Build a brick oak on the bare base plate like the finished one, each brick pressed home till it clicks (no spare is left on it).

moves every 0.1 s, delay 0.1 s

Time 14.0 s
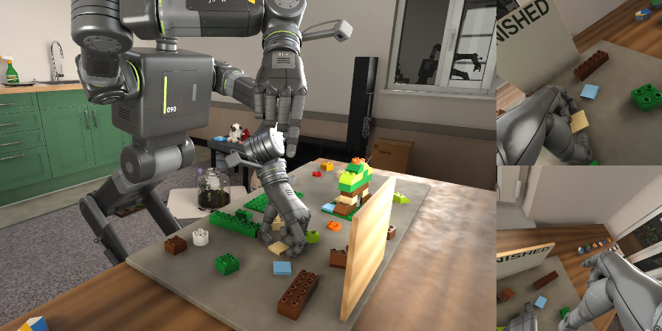C518 R515529375500600500493500400072t515488623i515605624m506544575r490540567l478539559e437482399 L515591392484598486434500575027t516482607i516424607m506457574r490460566l478461559e522532495

hold
Lt501498500i500501500
Lt501495500i500505500
L500500501
Li500505500
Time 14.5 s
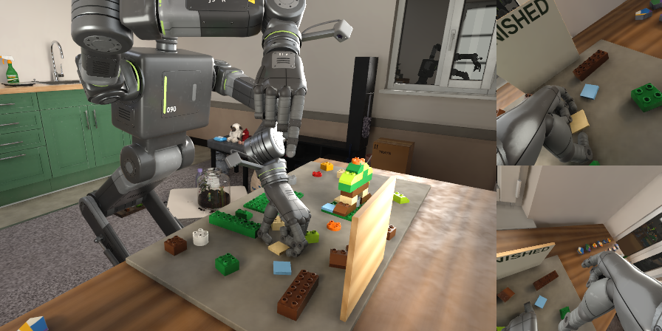C518 R515529375500600500493500400072t515488623i515605624m506544575r490540567l478539559e437482399 L515591392484598486434500575024t517481606i517427607m506457574r490460566l478461559e522532495

L500499501i500505500
Li501505500
Lt499503500i500505500
Li500505500
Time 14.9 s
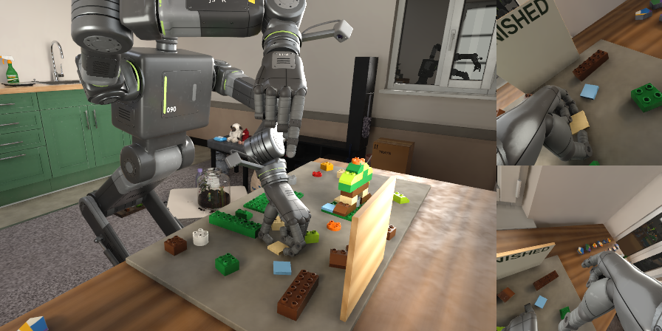C518 R515529375500600500493500400072t515488623i515605624m506544575r490540567l478539559e437482399 L515591392484598486434500575018t517478606i517433607m506457574r490460566l478461559e522532495

Li500505500
Li501505500
Lt500496499i501503498
Lt501490498i502507496m500500497r500500497l501500498
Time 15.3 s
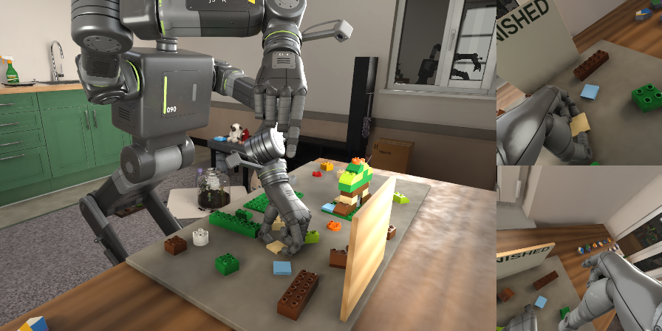C518 R515529375500600500493500400072t515488623i515605624m506544575r490540567l478539559e437482399 L515591392484598486434500575019t516481606i518437608m506457574r490460566l478461559e522532495

Lt501484496i502512493
L500500501m500500497r500500497l501500497
Lt501485494i503518491m500500497r500500497l501500497
Lm500500497r500500497
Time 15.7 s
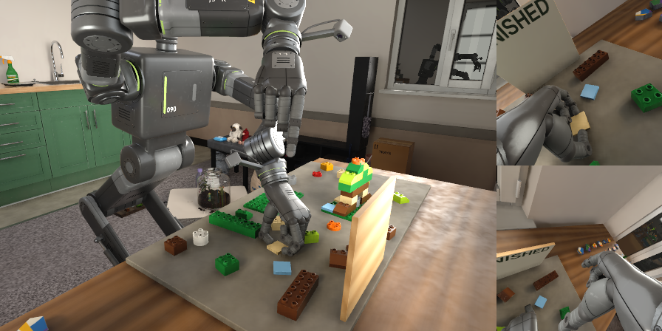C518 R515529375500600500493500400072t515488623i515605624m506544575r490540567l478539559e437482399 L515590392484598486434500575016t517477607i517435608m506457571r490460563l479461557e522532495

Lm500500497r500500497l500500498
Lm500500497r500500497l500500498
hold
Lm500500497r500499497l500499498
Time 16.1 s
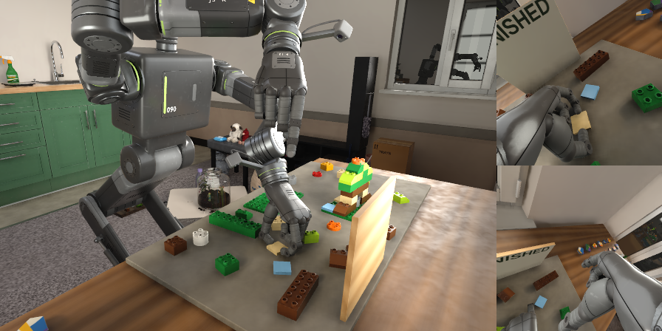C518 R515529375500600500493500400072t515488623i515605624m506544575r490540567l478539559e437482399 L515590392484598486434500575015t518476607i522435609m506456567r490460559l479461554e522532495

hold
L499501501
Lm500499498r499499499l500499499
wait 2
Lm500499499r500498499l500499499
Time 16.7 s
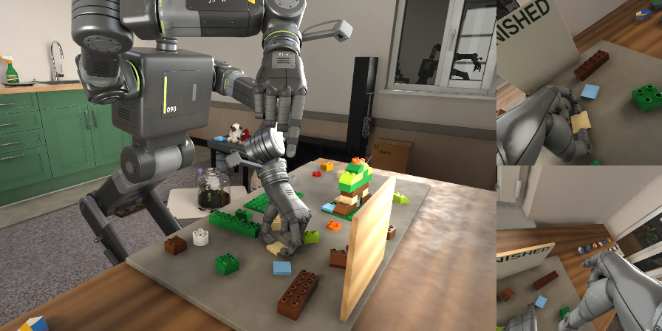C518 R515529375500600500493500400072t515488623i515605624m506544575r490540567l478539559e437482399 L515590392484598485434500575016t518476607i522435609m506455563r490458556l478459551e522532495

hold
hold
hold
hold
hold
Lt501486493
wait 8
Lt502486494
hold
hold
hold
hold
hold
hold
L499496501
L499490502
L499482506t502488494i498517491
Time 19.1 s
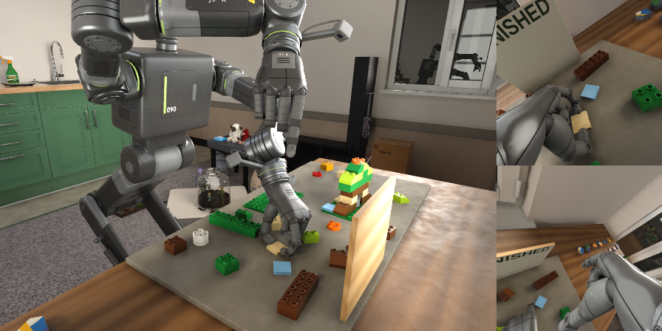C518 R515529375500600500493500400072t515488623i515605624m506544575r490540567l478539559e437482399 L515590392484598486434500575016t519476608i522435609m506455563r490457556l478458551e522531495

L500478513500499500500t502493496i497513494
L499478524500498500500t501495496i498510495
L499481535500496500500
L499485546500495500500t498494496e530492531
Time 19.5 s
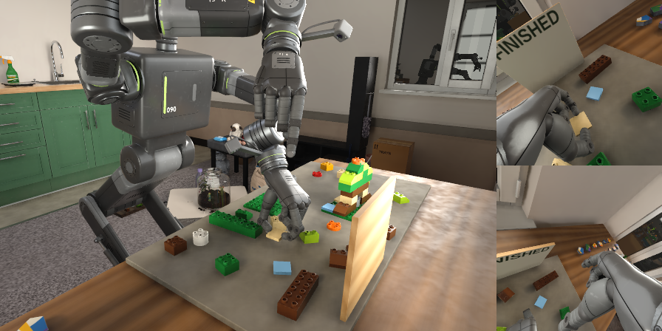C518 R515529375500600500493500400072t515488623i515605624m506544575r490540567l478539559e437482399 L515582398484598485432500574016t522476608i517435609m506455562r490457556l478458551e530528501

L499489554500494500500t498492495i502512494e530493535
L498496558501493500500t498490495i503513494e527498538
L498502560501493501500t498489494i503515493e523503538
L497504561501493501500t498487493i503516491e520505539
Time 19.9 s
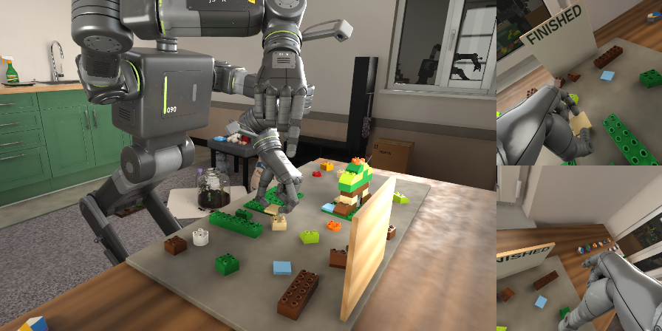C518 R515529375500600500493500400072t515488623i515605624m506544575r490540567l478539559e437482399 L514579419486598483426501567016t521476608i518435609m506455562r490457556l478458551e542527516

L496503561500493500500t498486492i502518490e517505538
L494502560500494500500e515504537
L493503559501495500500e513504536
L494507548501496501500e508506530
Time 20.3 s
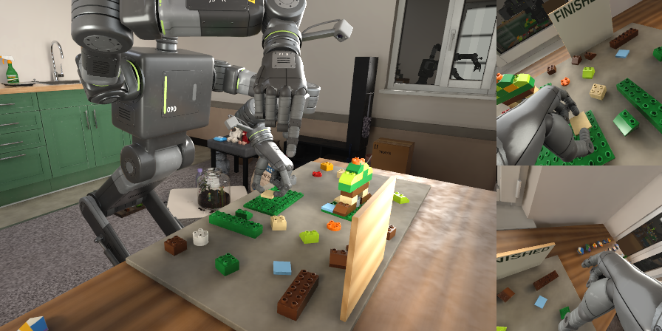C518 R515529375500600500493500400072t515488623i515605624m506544575r490540567l478539559e437482399 L513580443487597482420501560016t521476608i517435609m506455562r490457556l478458551e548528532

L495511535
L497513520
L498510509t497490494i503514493
L499506503t496495496i502509496
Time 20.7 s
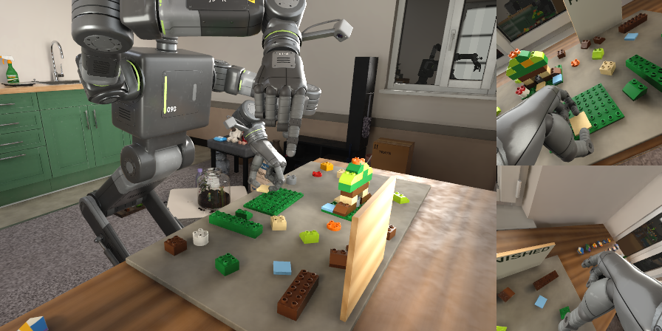C518 R515529376500600500493500400072t515488623i515605624m506544575r490540567l478539559e437482399 L512584455487597482418500558016t521476608i517435609m506455562r490457556l478458551e549531538

L499503501i502510495
hold
hold
hold
